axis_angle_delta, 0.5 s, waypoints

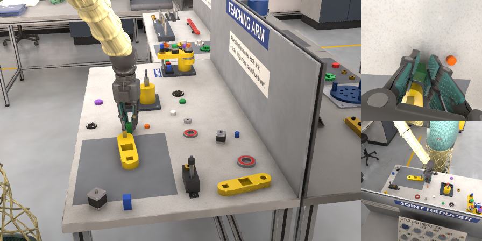R 654 -12 33, 0 -1 -100, 98 -21 0, 19. Base. Camera 699 -1199 652, 9 88 -47, 99 -12 -2

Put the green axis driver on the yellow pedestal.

position: 0.0 1.3 1.3; rotation: 0.05 0.06 1.00 0.5; gripper: 1.2
base: 0.0 0.0 0.0
